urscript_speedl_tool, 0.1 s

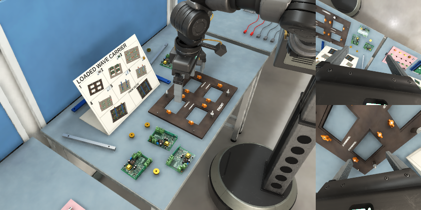R 169 963 1138, 0 100 0, -92 0 -38, 98. L 73 565 616, 0 100 0, -37 0 -93, 110. Base. Camera 1049, -1 73 69, 100 1 0

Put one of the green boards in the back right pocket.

speedl(in_tool([0.000, 0.000, 0.000, 0.00, 0.00, 0.00]), a=5) # right
rq_move(28) # right
speedl(in_tool([0.000, 0.000, 0.000, 0.00, 0.00, 0.00]), a=5) # left
rq_move(0) # left
set_base([0.000, 0.000, 0.63])
